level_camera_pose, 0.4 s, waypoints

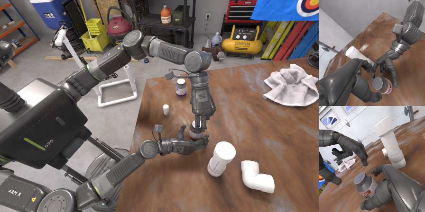R 85 593 318, 53 37 76, 82 0 -57, 89, tips 15 -5 124, 23 99 125, 7 98 125, -10 41 62, -21 40 56. L 89 510 331, 0 100 0, -9 0 100, 71, tips 16 -3 124, 23 -88 126, 6 -88 125, -10 -41 61, -22 -40 55. Camera 1590, -9 77 63, 99 12 0
R521648330553537576582500443089t500500500i500500500m500500500r500500500l500500500 L522628333500600500491500600071t500500500i500500500m500500500r500500500l500500500

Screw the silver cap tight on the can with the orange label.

R514641322553537576582500443091t500499500i500501500m500501500r500500503l500500503 L518614334500600500492500600070t500499500i500499500m500499500r500500504l501501505
